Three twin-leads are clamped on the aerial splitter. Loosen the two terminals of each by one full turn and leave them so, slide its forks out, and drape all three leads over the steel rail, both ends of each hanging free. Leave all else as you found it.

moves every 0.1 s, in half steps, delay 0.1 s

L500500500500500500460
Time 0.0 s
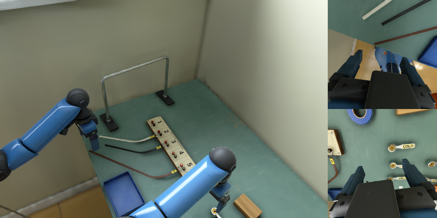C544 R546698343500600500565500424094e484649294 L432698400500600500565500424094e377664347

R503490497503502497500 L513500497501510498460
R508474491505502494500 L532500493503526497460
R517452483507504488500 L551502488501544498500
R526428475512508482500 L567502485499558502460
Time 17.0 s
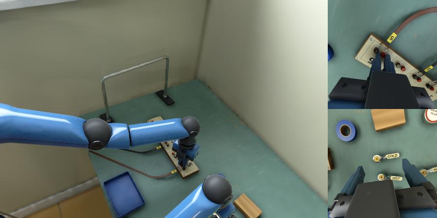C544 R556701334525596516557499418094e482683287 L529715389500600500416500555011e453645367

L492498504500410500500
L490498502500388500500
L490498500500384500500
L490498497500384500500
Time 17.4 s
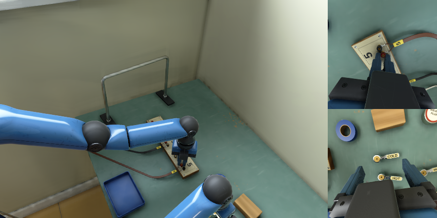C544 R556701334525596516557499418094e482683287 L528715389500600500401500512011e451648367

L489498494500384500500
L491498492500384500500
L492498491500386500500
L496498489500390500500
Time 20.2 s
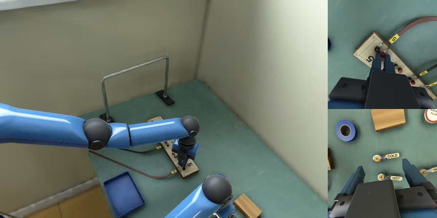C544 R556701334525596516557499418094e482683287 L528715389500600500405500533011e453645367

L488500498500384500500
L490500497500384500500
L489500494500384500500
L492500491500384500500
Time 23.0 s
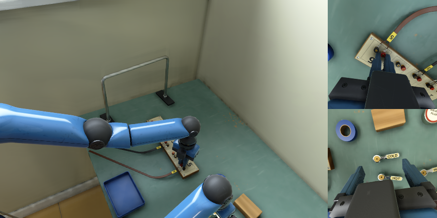C544 R556701334525596516557499418094e482683287 L529715389500600500416500554011e453644367

L490500502500410500500
L489500501500390500500
L488500498500384500500
L488500495500384500500
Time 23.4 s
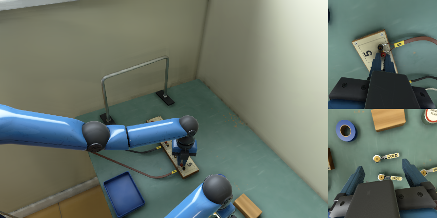C544 R556701334525596516557499418094e482683287 L527715390500600500401500490011e451648367

L491500492500384500500
L492500491500384500500
L495500491500386500500
L496500489500392500500
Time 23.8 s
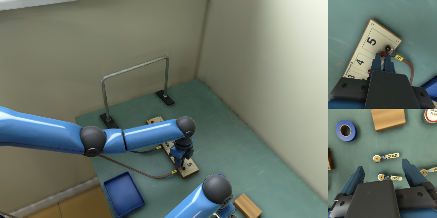C544 R556701334525596516557499418094e482683287 L525715388500600500446500416011e448653366

L499500489501402498510
L501500493500438500500
L503500497500478500500
hold
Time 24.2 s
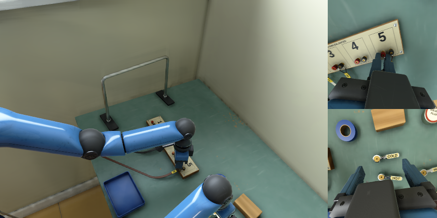C544 R556701334525596516557499418094e482683287 L524715386500600500500500400011e447655365

hold
hold
hold
hold
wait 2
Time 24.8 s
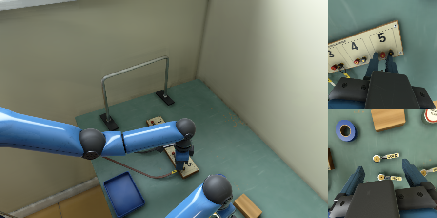C544 R556701334525596516557499418094e482683287 L525715386500600500502500400021e448654365

L499498502
hold
hold
L498500499
hold
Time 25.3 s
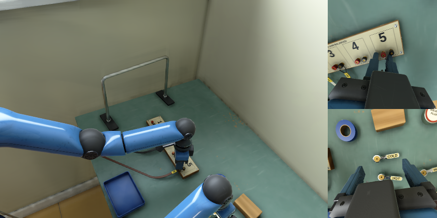C544 R556701334525596516557499418094e482683287 L524715387500600500502500400021e447655365

L500498500500504500500
L500488503500528500500
L501478506500556500500
L498478512500568500500
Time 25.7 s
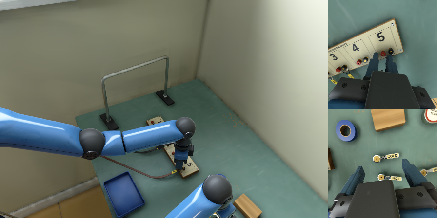C544 R556701334525596516557499418094e482683287 L525713387500600500486500401021e447655365

L496484520500570500500
L492492529500572500500
L488498537500572500500
L481500542500572500500
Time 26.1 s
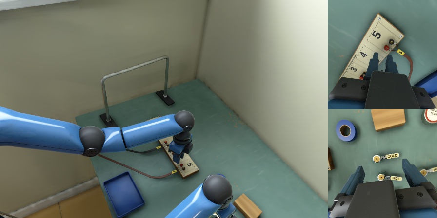C544 R556701334525596516557499418094e482683287 L523711392500600500437500423021e447654367

L480500543500572500500
L474500544500572500500
L473498542500572500500
L471500538500572500500
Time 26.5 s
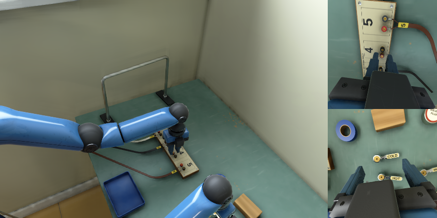C544 R556701334525596516557499418094e482683287 L518711402500600500405500468021e444656372

L472500531500572500500
L475504524500570500500
L482508519500568500500
L487518510502564501500
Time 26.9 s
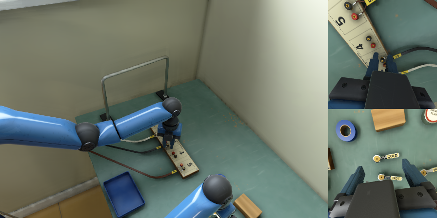C544 R556701334525596516557499418094e482683287 L513711408500600499401501515021e441659375

L492524504502560501500
L497516500500538500500
hold
L500500500
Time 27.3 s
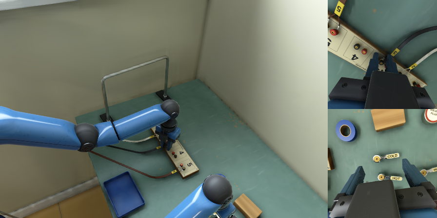C544 R556701334525596516557499418094e482683287 L512715409500600500416500554021e439660375

L500500500500500500500
hold
L500500500500500500479
hold
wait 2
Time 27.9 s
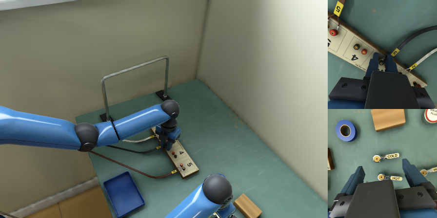C544 R556701334525596516557499418094e482683287 L512715410500600500416500555021e439660376

hold
hold
L500498500500494500500
L504498498500456500500
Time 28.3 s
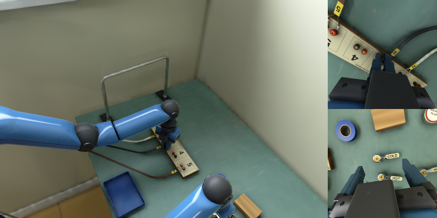C544 R556701334525596516557499418094e482683287 L512715410500600500416500554011e439660376

L508498496500410500500
L510498498500390500500
L510498500500384500500
L510498503500384500500
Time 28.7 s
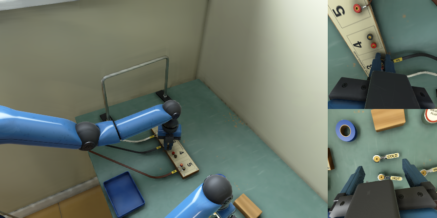C544 R556701334525596516557499418094e482683287 L514715409500600499401500490011e441658376

L509498505500384500500
L508498506500384500500
L505498509502384501500
L504498511502390501500
